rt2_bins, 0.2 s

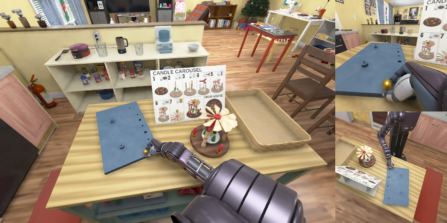R 429 -219 33, 35 53 -77, 83 -55 -1, 9, tips 13 23 105, 13 52 106, 5 36 62, -8 34 56, -18 33 50. Base. Head -43 44. Camera 109 -59 640, 52 -49 -70, -69 -73 0

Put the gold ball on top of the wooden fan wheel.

0 128 128 128 128 128 128 255 128 129 127 128 126 127 128 128 128 128 128 128 128 128 128 128 128 128 128 128
